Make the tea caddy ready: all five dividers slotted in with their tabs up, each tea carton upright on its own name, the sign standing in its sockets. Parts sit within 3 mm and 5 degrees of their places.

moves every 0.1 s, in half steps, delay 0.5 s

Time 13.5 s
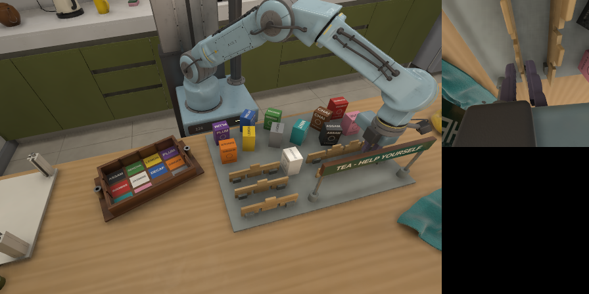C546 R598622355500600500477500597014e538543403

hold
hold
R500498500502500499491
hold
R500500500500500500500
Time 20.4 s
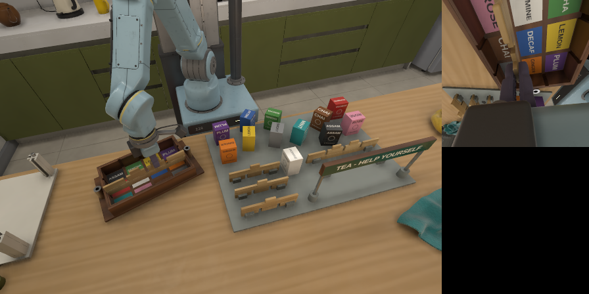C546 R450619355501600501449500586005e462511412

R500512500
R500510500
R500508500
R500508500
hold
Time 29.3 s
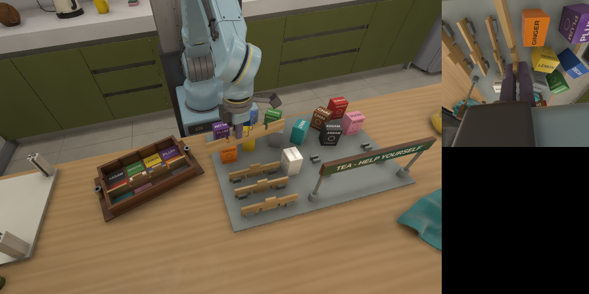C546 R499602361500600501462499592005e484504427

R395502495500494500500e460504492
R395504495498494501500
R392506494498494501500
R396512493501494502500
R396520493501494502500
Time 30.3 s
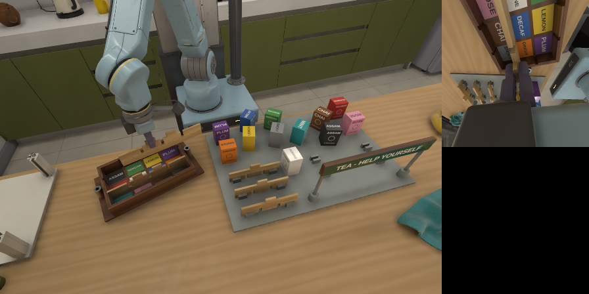C546 R445604358500600501451499587005e464507421

hold
R500502500
hold
hold
R500502500
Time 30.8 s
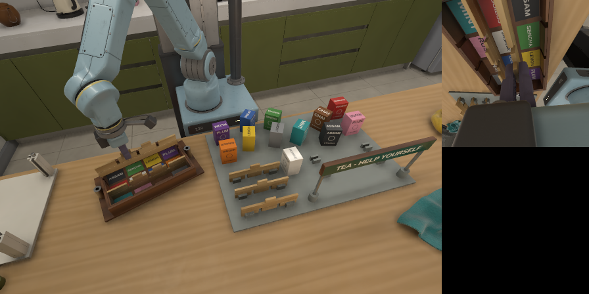C546 R431613358500600501450499586005e458511415

R501504502
R501506502499500498500
R500508500
R500510500
R500510500
R500510500
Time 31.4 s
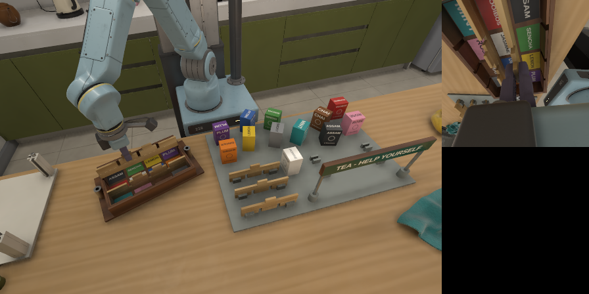C546 R431614358500600501450499587005e458511415

R500510500
R500510500
R500510500
R500512500
R500512500
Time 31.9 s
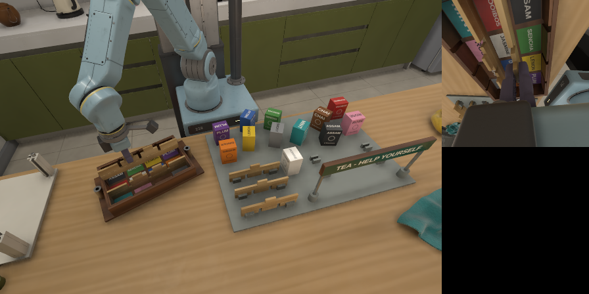C546 R431616358501600501450500587005e457512414

R500510500
R500510500
R500510500
R500510500
R500510500
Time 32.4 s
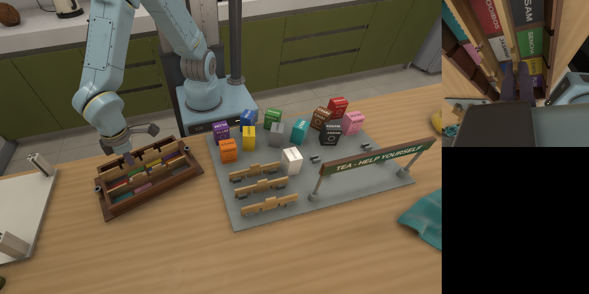C546 R431620358501600501450500587005e456513412

R500510500
R500510500
R500510500
R500508500
hold
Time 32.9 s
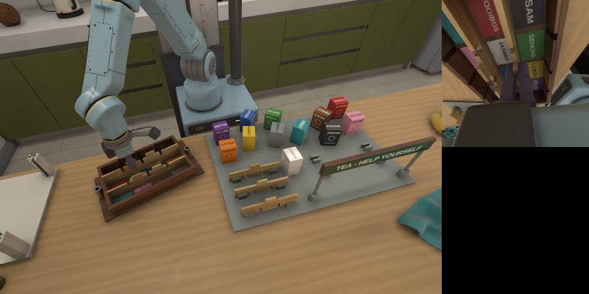C546 R431622358501600501450500587005e456514411

hold
R500500500500500500507
hold
hold
hold
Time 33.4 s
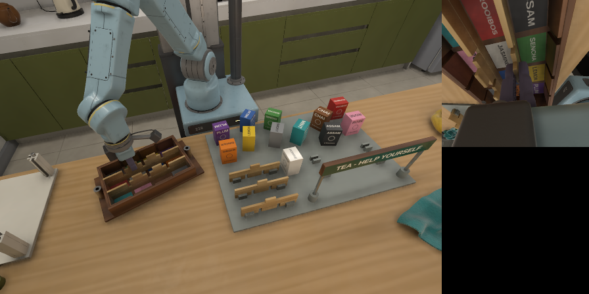C546 R431624358501600501450500587005e455515409

hold
R500490500
R502476499
R504462499
R513452498
R541452495500502500500
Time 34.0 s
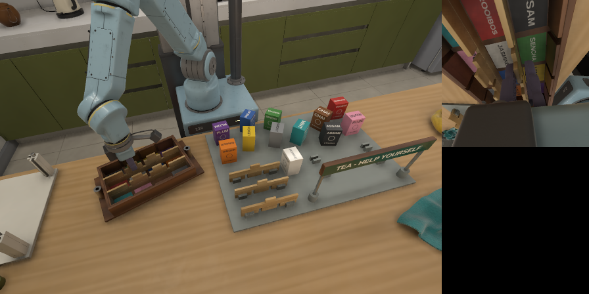C546 R431624358501600501450500587013e455515409

R573460494500506500500
R594472494501508502500
R600482492501510502500
R606490490500512500500
R607494491500512500500
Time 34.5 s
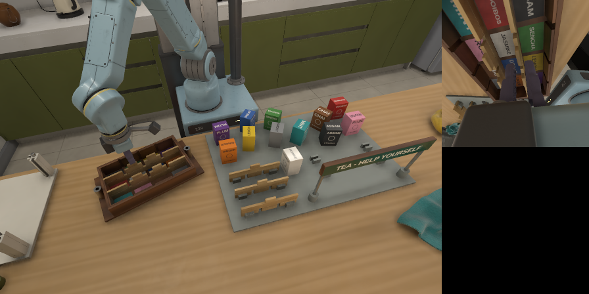C546 R435614357501600501450500587013e459510415

R607496491500510500500
R607500491500510500500e533500498
R607500491500512500500e534502495
R605500491500512500500
R609502490500510497500
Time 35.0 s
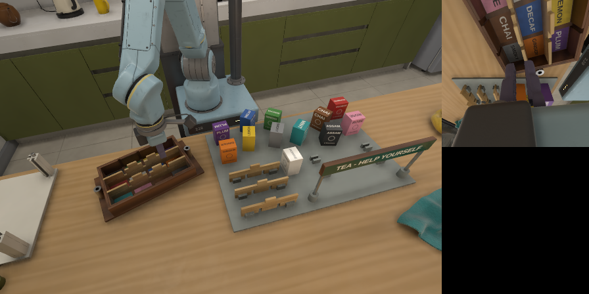C546 R462609355499600501459499591013e472507418

R606504493500510497500
R605508491500512500500
R603512492500512500500
R593518492500508500500
R574522493500504500500
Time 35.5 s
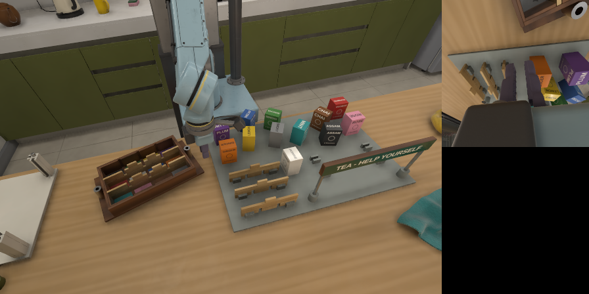C546 R491610353499600501469499595013e483508416

R546524496500502500500
R519522499
R504512499
hold
hold
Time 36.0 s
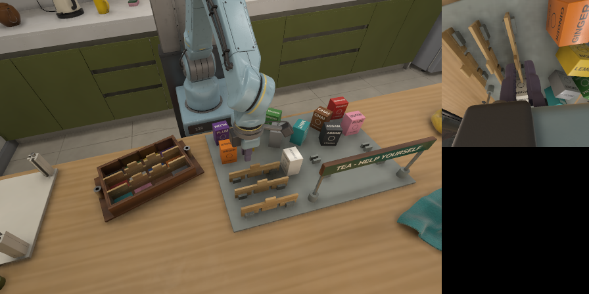C546 R517613351499600502477498597013e496513411

hold
hold
hold
R497500500
hold
hold
